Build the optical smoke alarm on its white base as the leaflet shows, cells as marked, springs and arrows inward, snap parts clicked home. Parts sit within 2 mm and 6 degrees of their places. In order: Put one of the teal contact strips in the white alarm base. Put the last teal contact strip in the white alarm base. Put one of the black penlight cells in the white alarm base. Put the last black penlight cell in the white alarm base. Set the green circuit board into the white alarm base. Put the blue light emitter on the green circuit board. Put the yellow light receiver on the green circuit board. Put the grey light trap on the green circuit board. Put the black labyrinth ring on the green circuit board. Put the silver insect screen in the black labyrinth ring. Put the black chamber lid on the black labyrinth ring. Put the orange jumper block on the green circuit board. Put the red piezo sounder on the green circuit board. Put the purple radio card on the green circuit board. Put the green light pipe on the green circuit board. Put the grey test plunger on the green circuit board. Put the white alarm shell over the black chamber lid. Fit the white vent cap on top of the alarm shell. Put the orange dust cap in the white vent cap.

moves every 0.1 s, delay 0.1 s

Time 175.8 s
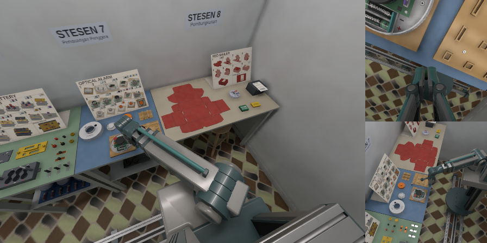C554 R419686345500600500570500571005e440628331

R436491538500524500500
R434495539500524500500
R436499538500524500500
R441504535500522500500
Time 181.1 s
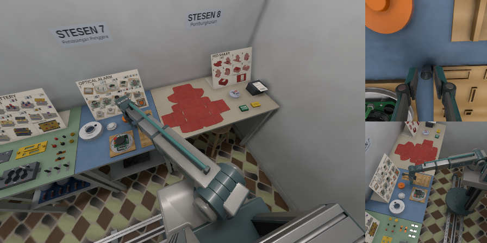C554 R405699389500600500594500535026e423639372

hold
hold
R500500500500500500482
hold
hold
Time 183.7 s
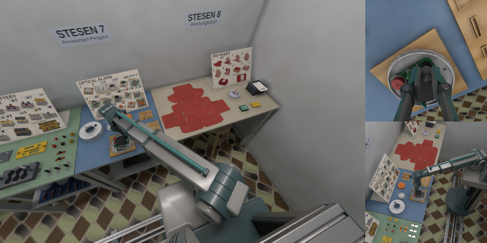C554 R395690366500600500599500483017e415632351

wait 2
R500502500
R500505500500500499500
R500506500
R500506500
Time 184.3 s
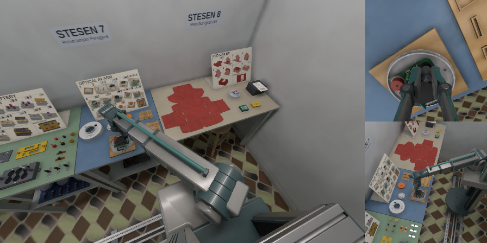C554 R395692366501600500599499483017e414633351

R500505500
R500505500500500501500
hold
R500502500
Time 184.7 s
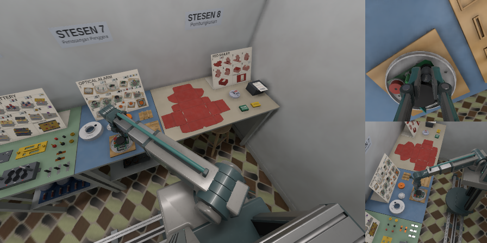C554 R395693366501600500599499483017e414634351

hold
hold
R500500500500500500510
R500500500500500500506
hold
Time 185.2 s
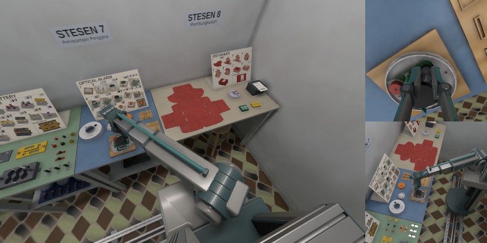C554 R395693366500600500599500483023e415634351

hold
R499494500
R496482501
R483475503
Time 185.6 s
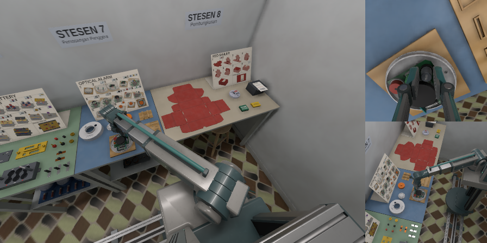C554 R394693366500600500599500483023e415634351

R463476507
R444484511500500500540
R431491513500500500540
R427496514500500500540
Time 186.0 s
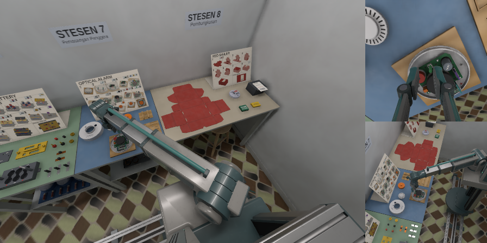C554 R382685368500600500599500483023e405628353

R426498514500501500540
R425499514500501500539
R425499514
R426499513
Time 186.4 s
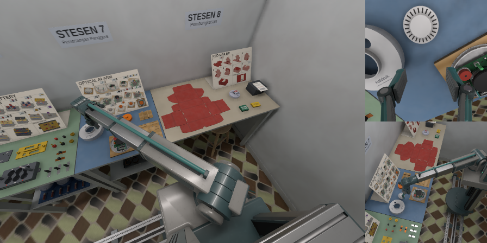C554 R356684373501600500598499482069e381627359

R429501514
R440505511
R456511508
R474513505
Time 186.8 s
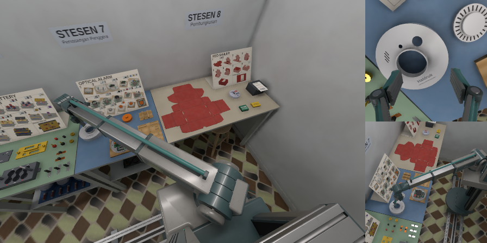C554 R332686377501600500598499482075e353628365

R487510503
hold
hold
hold
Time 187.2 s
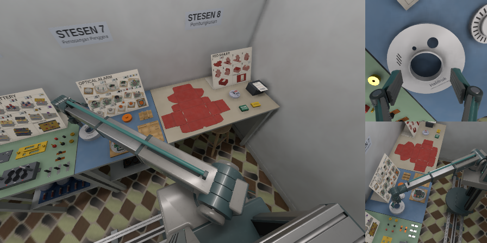C554 R328688378500600500598500482075e350630366

hold
R500508499
R500516499
R500521499500501500500
R500519500
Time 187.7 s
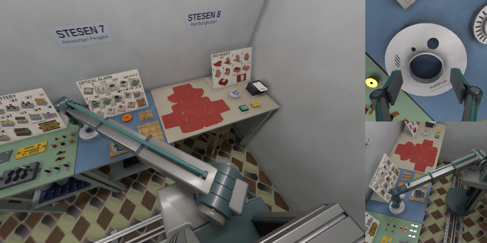C554 R328692378500600500598500482075e350634366

R500514500
R500510500
hold
hold
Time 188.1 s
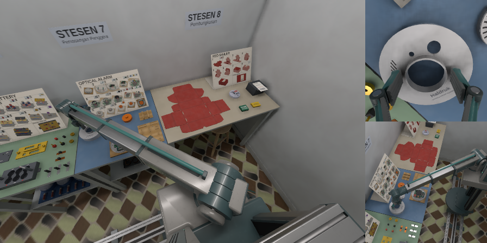C554 R328696378500600500598500481075e350638366

hold
R500500500500500500478
hold
hold
hold
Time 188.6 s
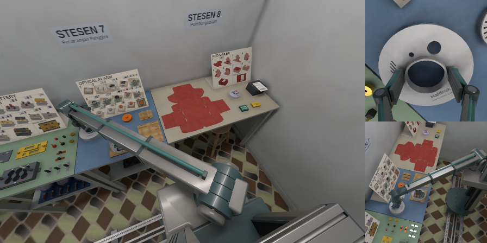C554 R328696378500600500598500481065e350638366

hold
hold
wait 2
R500486500
R502472499
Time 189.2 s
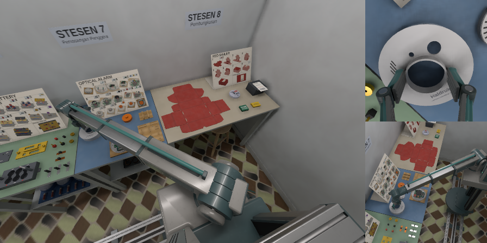C554 R328696378500600500598500481064e350637366

R511458496
R525456491
R543466484
R557480478500499500500
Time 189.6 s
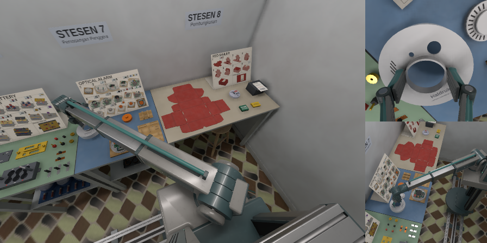C554 R333683376500600500598500481064e357625363

R566491475
R569496474
R569497474
R569497474
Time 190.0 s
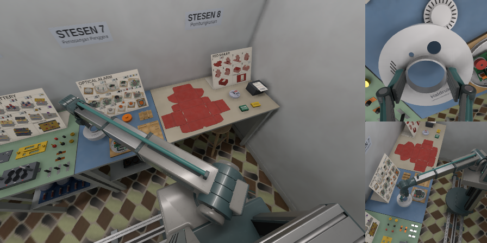C554 R355680368500600500598500482064e380623354

R569497474
R568499474
R562506477
R552514481
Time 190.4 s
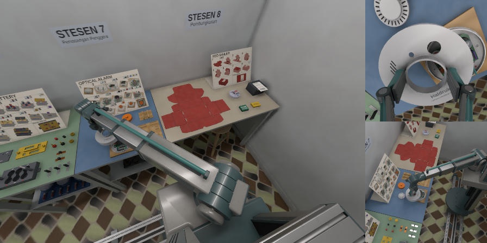C554 R376679360500600500598500482064e397622347

R533521488
R516524494
R504521498
R500516499
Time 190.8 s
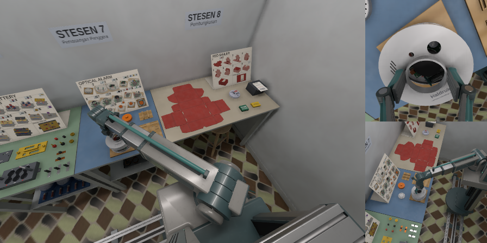C554 R389685355500600500598500482064e411627342

R500509500
hold
hold
hold
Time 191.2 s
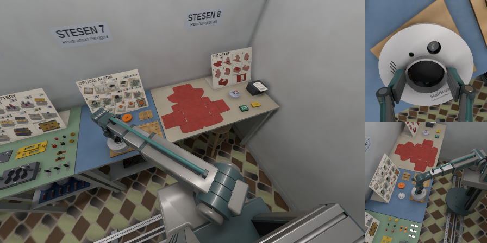C554 R390689355500600500598500482064e411631342

hold
R500503500
R500506500
R500507500
R500506500
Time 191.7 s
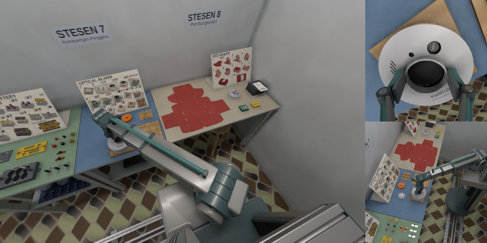C554 R390691355500600500598500482064e411632342

R500506500
R500506500
hold
R500502500
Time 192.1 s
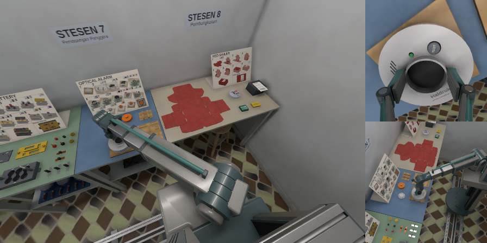C554 R390692355500600500598500482064e411633342

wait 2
R500504500
R500507500
R500509500
R500511500
R500514500
R500515500
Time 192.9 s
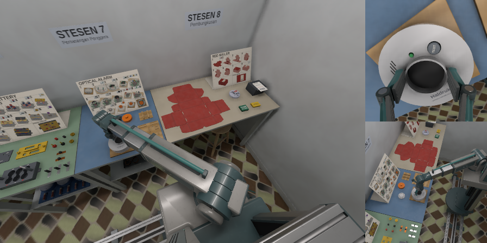C554 R389693355500600500598500482065e410634342

hold
hold
R500509500
R500505500
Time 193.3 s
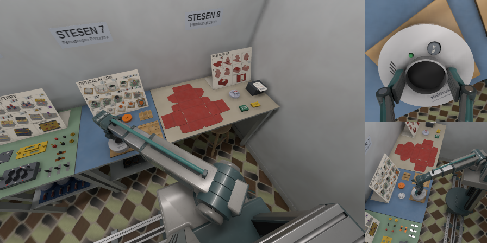C554 R389693355500600500598500482064e410634342

R500501500
R500497500
R500496500
hold
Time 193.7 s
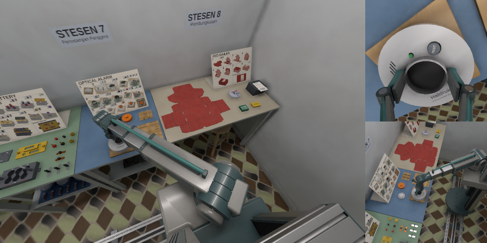C554 R390693355500600500598500482064e411634341

hold
R500496500500500500510
R500496500500500500505
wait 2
R500498500
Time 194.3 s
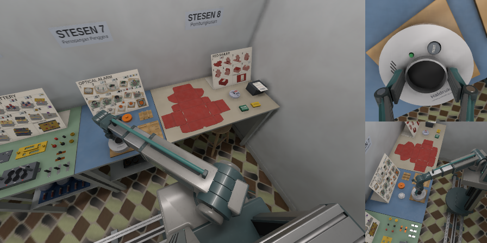C554 R389692355500600500598500482070e411633342

R499490501
R497479503
R487476515
R476481529500500500485
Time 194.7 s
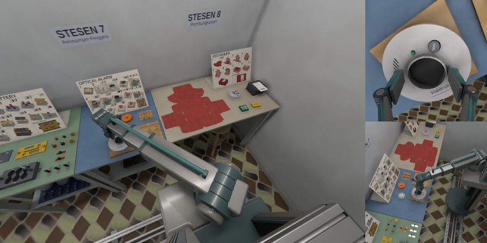C554 R389688356500600500598500482069e410629343

R464491543
R459498550
R456503554500499500500
R456505554
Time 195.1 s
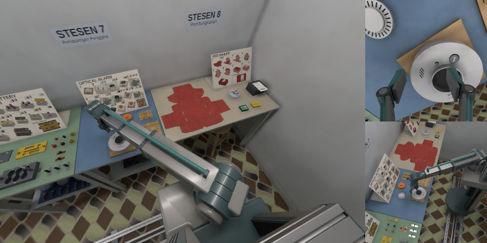C554 R377684370500600500598500482055e396627358

R458509551
R462512545
R473518532
R485520518
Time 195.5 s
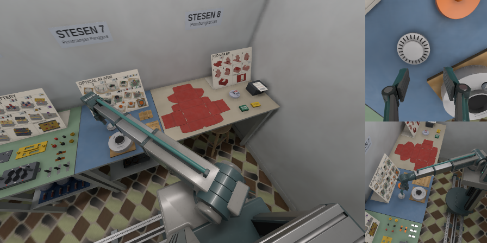C554 R363687386500600500599500483054e382630373

R494516507
R498509502
hold
hold
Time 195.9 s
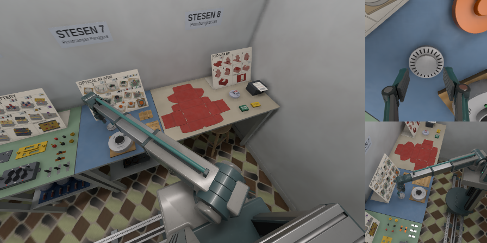C554 R361692389500600500599500483054e381634375

hold
R501512500
R501522499
R501524499
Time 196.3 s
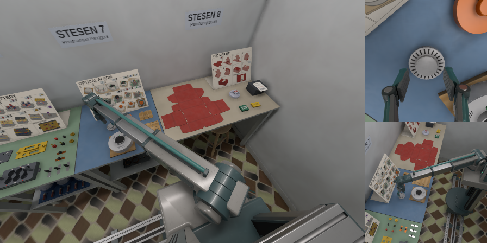C554 R361694389500600500599500483054e381635375

R500517500
R500509500
R500505500
hold
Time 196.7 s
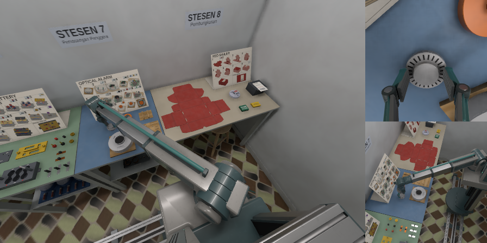C554 R361700389500600500599500483054e381641375

hold
R500500500500500500476
hold
hold
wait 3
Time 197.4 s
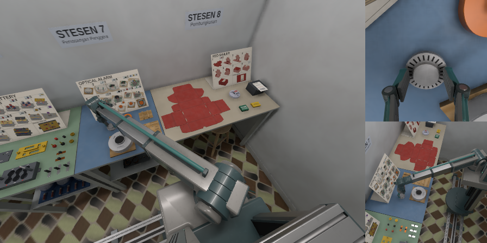C554 R361700389500600500599500483046e381641375

hold
hold
hold
hold
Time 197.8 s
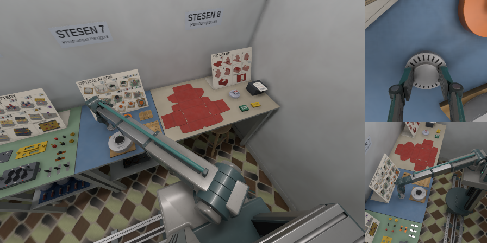C554 R361700389500600500599500483040e381641375

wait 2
R500486500
R501470499
R506453493
R513448485
R525458469
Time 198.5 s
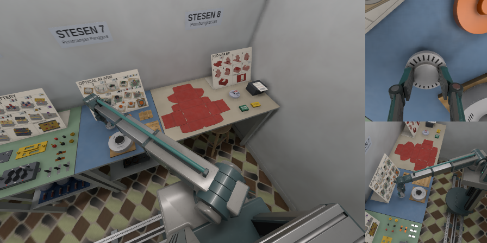C554 R361692389500600500599500483040e382634374

R536473456
R545485446
R548490443
R547494445
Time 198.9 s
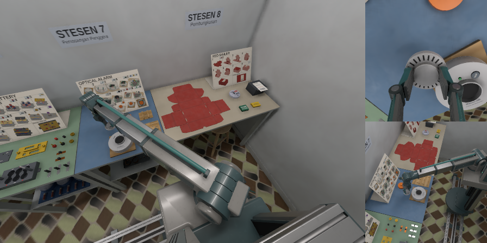C554 R372681376500600500599500483040e393624362

R543498449
R533505460
R522511473
R511514486
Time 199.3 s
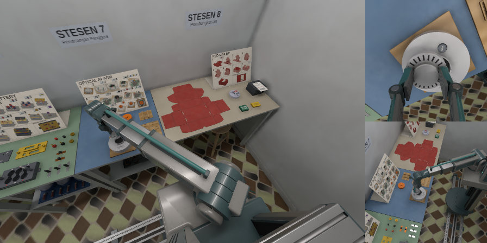C554 R387679358500600501599500483040e408623345

R504513495
R501508499
R500504500
hold
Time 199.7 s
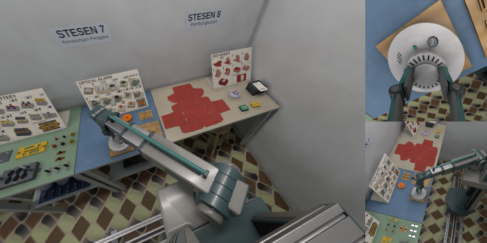C554 R390684355500600500599500483040e411626342

hold
hold
R500503500
R500506500501500499500
R500508500
